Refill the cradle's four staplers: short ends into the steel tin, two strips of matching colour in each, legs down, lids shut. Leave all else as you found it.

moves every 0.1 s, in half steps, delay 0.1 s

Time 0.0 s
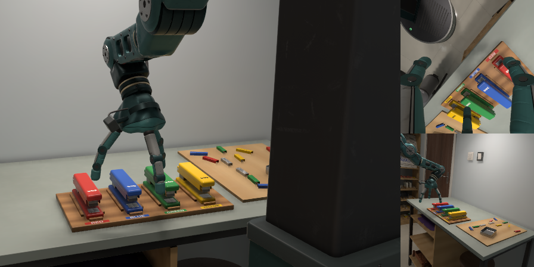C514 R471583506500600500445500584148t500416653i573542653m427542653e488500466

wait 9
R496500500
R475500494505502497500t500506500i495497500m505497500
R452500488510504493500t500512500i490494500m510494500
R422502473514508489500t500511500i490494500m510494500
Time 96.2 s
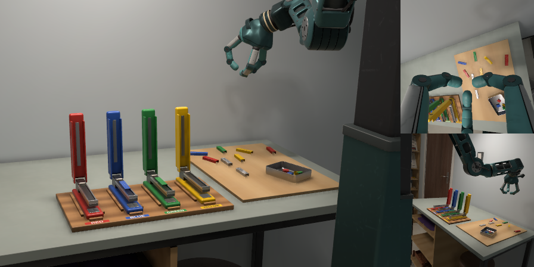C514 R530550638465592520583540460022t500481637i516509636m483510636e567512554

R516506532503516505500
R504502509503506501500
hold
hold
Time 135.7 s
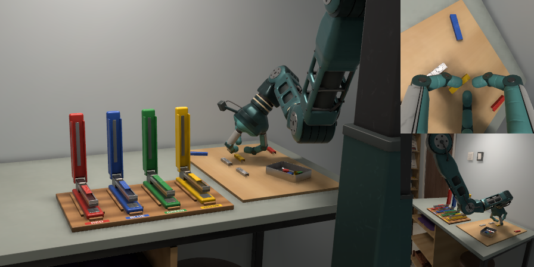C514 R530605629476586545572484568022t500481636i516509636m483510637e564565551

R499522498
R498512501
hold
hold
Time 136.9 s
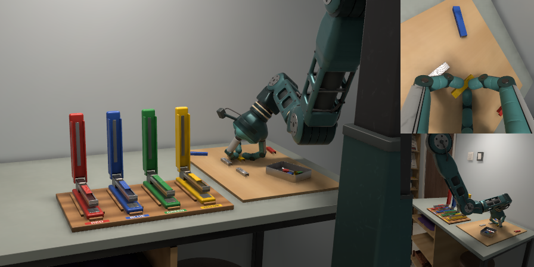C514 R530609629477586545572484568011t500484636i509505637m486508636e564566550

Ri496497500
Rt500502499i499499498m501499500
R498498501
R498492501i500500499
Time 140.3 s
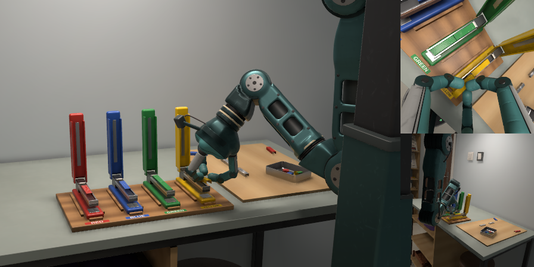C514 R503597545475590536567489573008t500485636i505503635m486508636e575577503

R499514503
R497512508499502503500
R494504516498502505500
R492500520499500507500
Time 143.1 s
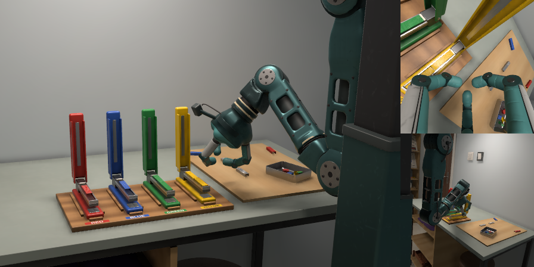C514 R514593569475583550574483565021t500481637i516509636m483510636e572577504

R552504612504516498500
R551506613503514496500
R549506614503512496500
R549508614500510496500
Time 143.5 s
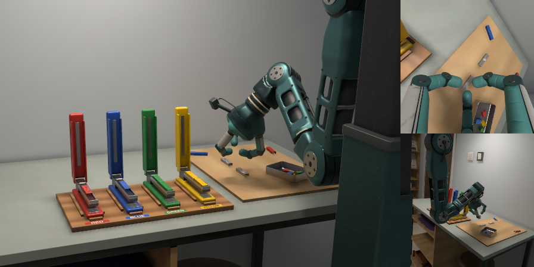C514 R525594593481582554580482557022t500481637i517510636m483510636e567577515

R551508613496508493500
R551510613496504493500
R552510611496500493500
R553510610494496492500
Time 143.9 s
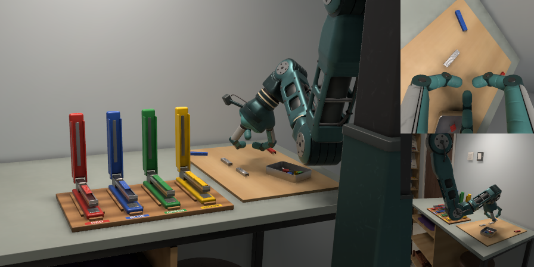C514 R536597617486584552582480554022t500481637i517510636m483510636e565573534

R556508611493494490500
R557506608492494493500
R556508597492492493500
R553512586492492493500
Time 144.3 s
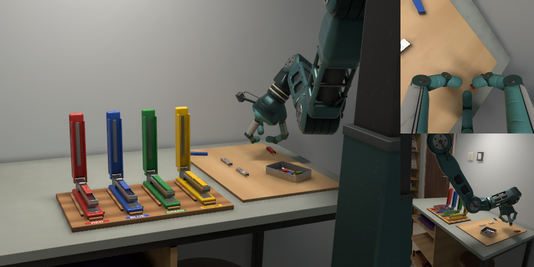C514 R548598640489588547578479559022t500481637i517510636m483510636e568561557

R538524555493492495500
R521532530
R509524509499498498500
hold
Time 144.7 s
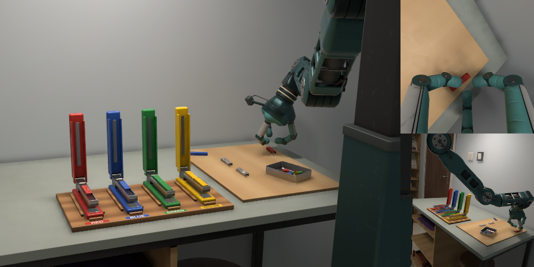C514 R555604651489590542575479563022t500481637i517510636m483510636e572548571

hold
hold
hold
R497512499
R497524499
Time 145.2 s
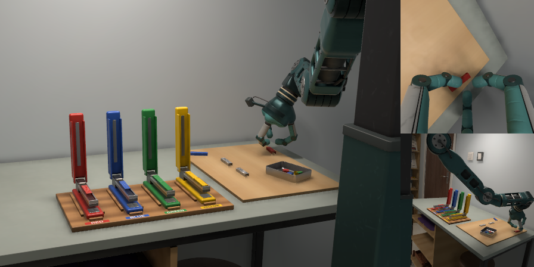C514 R555604651490590543574478563022t500481637i517510636m483510636e572548571

R499528498
R499522498
R501514497
hold
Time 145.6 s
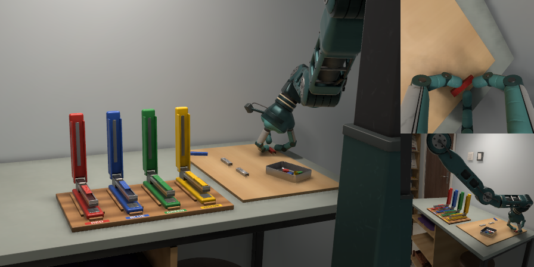C514 R555609651490590543574478563022t500481637i517510636m483510636e572548571

R500500500
hold
Rt500503500i498499500m502499500
Rt500505500i496498500m504498500
Rt500505500m504498500
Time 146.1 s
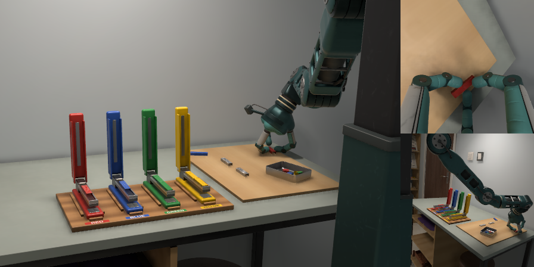C514 R555610650490590543574478563019t500482637i516509636m484509636e572548571

Rt500505500i496498500m504498500
Rt500499500i496498500m500500501
Rt500499499i496498500m500500499
Ri496498500m500500499
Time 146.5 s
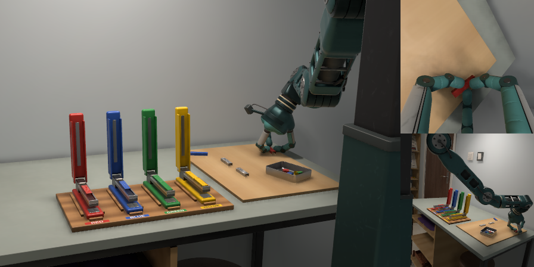C514 R555609650490590543574478563013t500485637i511506636m486508637e572548571

Ri496498500
Ri496498500
Ri496498500
Rt500501499i499499499m502499499
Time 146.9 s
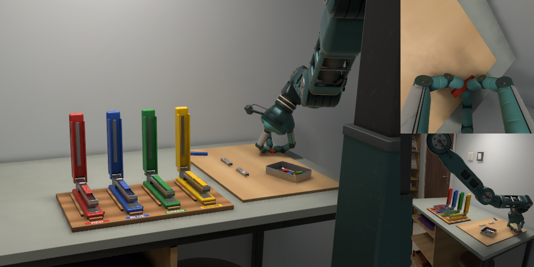C514 R555610650490590543574478563010t500484636i507504636m486508636e572548571

Rt500502499
Rt500505500i498499500m504498500
Rt500501500i498499500m502499499
hold
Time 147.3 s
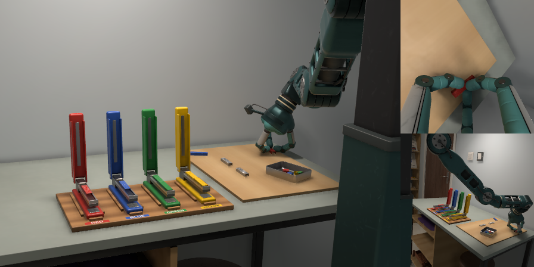C514 R555609650490590543574478563008t500485637i505503636m486508637e572548571

R500494500
R500484500t500501499i500500499
R500474500
R500468500
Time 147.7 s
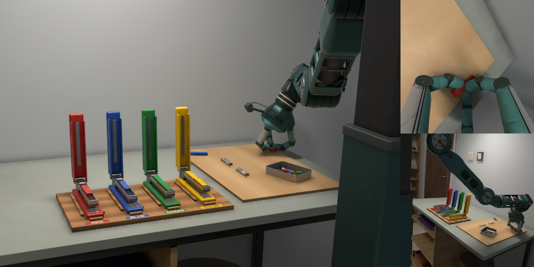C514 R555607650490590543574478563007t500485637i504502635m486508637e572548571

R500478500
R500492500
hold
hold
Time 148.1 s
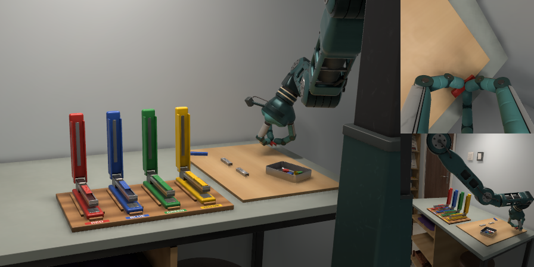C514 R555604650490590543574478563007t500485637i504502635m486508637e572548571

R478484495502500490500
R453468490505502478500
R422454478512506465500
R398448465520510459500
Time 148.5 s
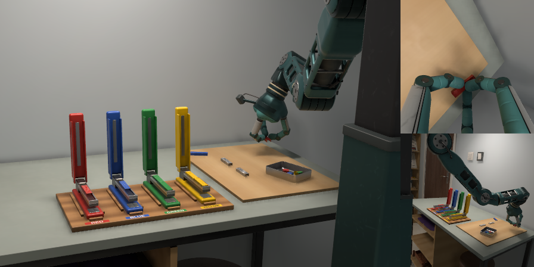C514 R549599649500589545572469562007t500485637i504502635m486508637e567550570

R389440454525514461500
R392434448526516467500
R399430447527518473500
R400432446525518479500
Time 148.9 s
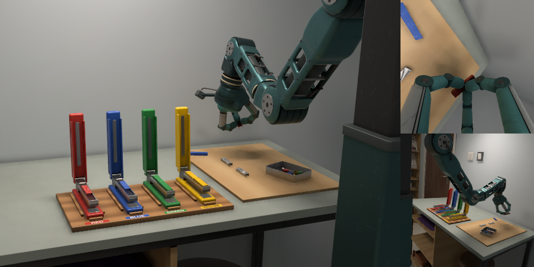C514 R527586640528576559566440547007t500485637i504502635m486508637e549556560

R400434444524516486500
R398434441522514491500
R398436436521514498500
R402440432519514506500
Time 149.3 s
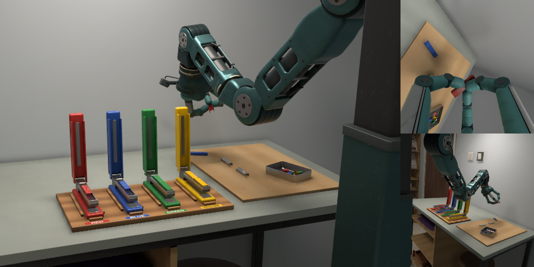C514 R506571627542562566564428527007t500485637i504502635m486508637e533555552

R410446424517512516500
R416450414512512525500
R426456403509512536500
R435462394504510545500
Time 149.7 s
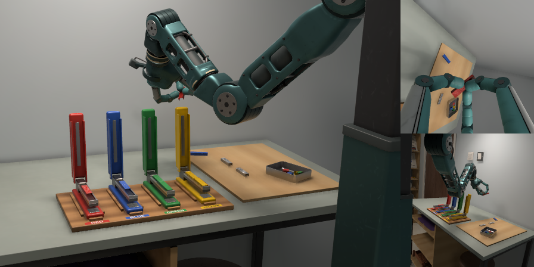C514 R486559610540560569576436513007t500485637i504502635m486508637e521552543

R445474387498506550500
R452480383492502553500
R455488380485496552500
R458496378482490545500
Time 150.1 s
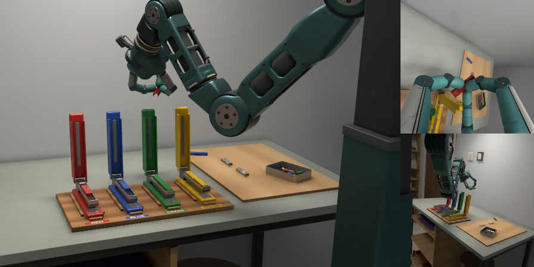C514 R474554586517573566594469511007t500485637i504502635m486508637e519556532

R458506378480482536500
R457516381478476528500
R454530387480468514500
R447546392483462502500
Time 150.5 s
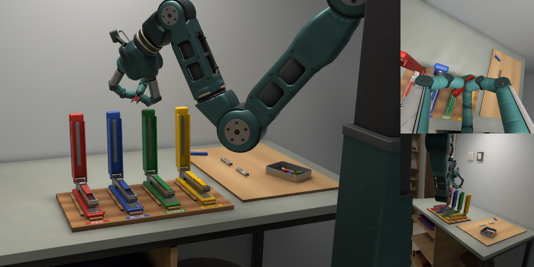C514 R464556559488583555596495527007t500485637i504502635m486508637e522561523

R445564400486460494500
R446576408488458488500
R452586415489458483500
R456594419492460479500
